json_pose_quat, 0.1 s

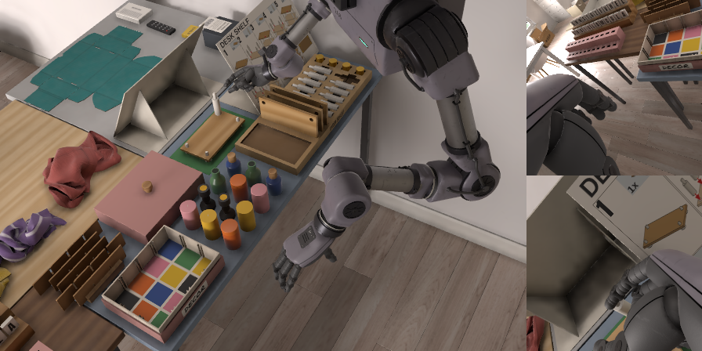R 253 -527 169, 94 9 -34, -5 -93 -37, 20, tips 15 22 124, 23 71 125, 5 44 74, -11 40 66, -27 38 59. L 333 301 322, -6 7 -100, -99 13 7, 96, tips 15 12 123, 26 -105 124, 5 -106 125, -16 -106 122, -40 -102 103. Base. Camera 564 931 1377, -17 -65 -75, -93 35 -9
{"right": {"position": [0.253, -0.527, 0.169], "rotation": [0.141, -0.809, 0.125, -0.557], "gripper": 0.020, "thumb": [0.015, 0.022, 0.124], "index": [0.023, 0.071, 0.125], "middle": [0.005, 0.044, 0.074], "ring": [-0.011, 0.040, 0.066], "little": [-0.027, 0.038, 0.059]}, "left": {"position": [0.333, 0.301, 0.322], "rotation": [0.000, 0.659, -0.751, -0.046], "gripper": 0.096, "thumb": [0.015, 0.012, 0.123], "index": [0.026, -0.105, 0.124], "middle": [0.005, -0.106, 0.125], "ring": [-0.016, -0.106, 0.122], "little": [-0.040, -0.102, 0.103]}, "base": [0.000, 0.000, 0.000]}

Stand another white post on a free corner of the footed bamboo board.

{"right": {"position": [0.229, -0.520, 0.169], "rotation": [0.255, -0.829, 0.086, -0.491], "index": [0.022, 0.071, 0.125]}, "left": {"rotation": [-0.001, 0.659, -0.751, -0.047]}, "base": [0.000, 0.000, 0.001]}
